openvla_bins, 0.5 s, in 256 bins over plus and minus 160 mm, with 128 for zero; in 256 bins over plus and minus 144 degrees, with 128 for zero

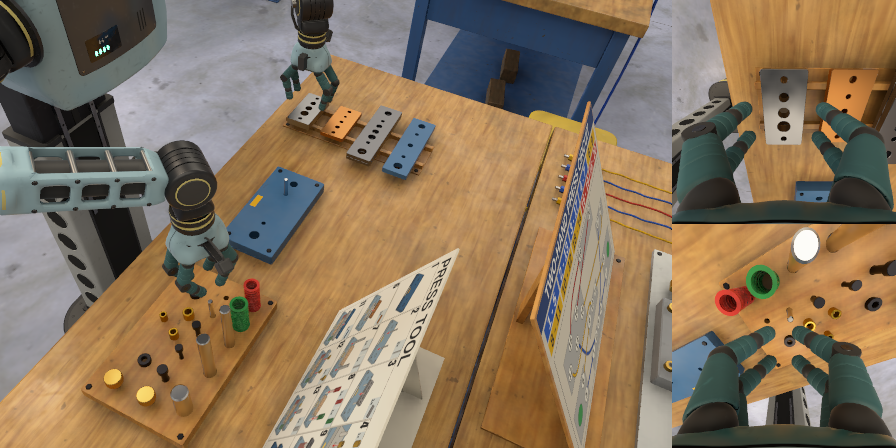R -207 83 855, -7 66 75, -77 44 -46, 17, tips 19 -16 131, 19 16 132, -19 17 131, -19 -17 131. L -60 -295 1245, -7 66 75, 90 36 -24, 66, tips 19 41 131, 19 -41 132, -19 -41 132, -19 41 131. Camera 803, 7 -66 -74

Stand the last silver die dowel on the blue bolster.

128 131 129 128 128 128 38 128 128 128 128 128 128 128 128 128 128 128 128 128 128 128 128 128 128 151 128 128 128 128 128 128 128 128 128 128 128 128
